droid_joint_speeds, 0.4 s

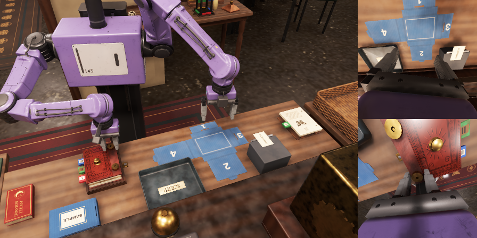R joints 73 17 99 104 34 120 41, 400 27 77, 0 0 -100, 5 -100 0, 36. L joints 155 -11 -41 116 47 -64 -37, 392 437 202, 0 0 -100, 0 100 0, 94. Torso joints 709. Base. Camera 1093 243 869, -72 5 -69, 7 100 0

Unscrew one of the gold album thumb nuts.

[-0.28, -0.06, 0.26, 0.01, -0.47, 0.37, 1.77, 0.62, 0.00, 0.00, 0.00, 0.00, 0.00, 0.00, 0.00, 0.00, 0.000, 0.000, 0.000, 0.000]
